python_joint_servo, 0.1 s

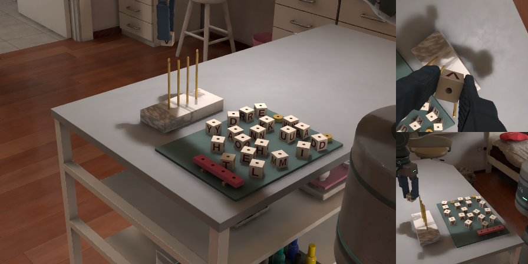R joints -5 68 36 -1 76 139, 785 53 221, 0 0 -100, 72 -70 0, 30. Torso joints 220. Base. Camera -387 827 679, 70 -53 -47, -59 -81 2
arm.servo_j([-0.085, 1.190, 0.637, -0.009, 1.318, 2.427])
arm.gripper.move(0.030)
torso.move(0.220)
base.move(0.000, 0.000, 0.000)

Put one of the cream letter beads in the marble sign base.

arm.servo_j([-0.088, 1.138, 0.744, -0.008, 1.261, 2.256])
arm.gripper.move(0.028)
